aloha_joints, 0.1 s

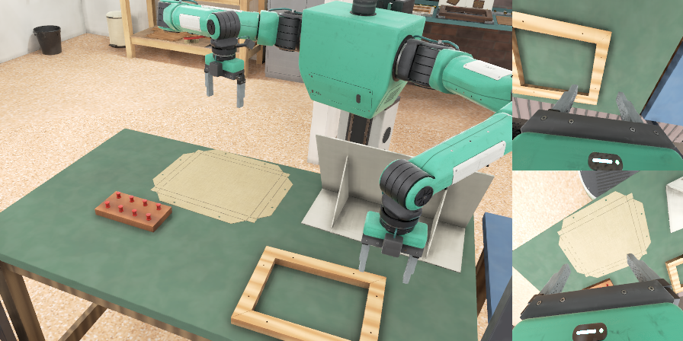R joints 99 51 -84 124 -78 98 -106, 459 -201 270, 0 0 -100, 0 100 0, 110. L joints 103 52 -115 77 -79 78 -138, 675 435 150, 0 0 -100, -34 94 0, 75. Torso joints 641. Base. Camera 1342 625 784, -66 -52 -54, -64 77 3
[1.806, 0.905, -2.004, 1.347, -1.376, 1.359, -2.407, 0.69, 1.730, 0.889, -1.463, 2.158, -1.359, 1.705, -1.852, 1.00, 0.641, 0.000, 0.000, 0.000]

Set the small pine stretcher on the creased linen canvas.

[1.743, 0.890, -2.040, 1.329, -1.382, 1.267, -2.408, 0.69, 1.730, 0.888, -1.463, 2.158, -1.359, 1.705, -1.851, 1.00, 0.641, 0.000, 0.000, 0.000]
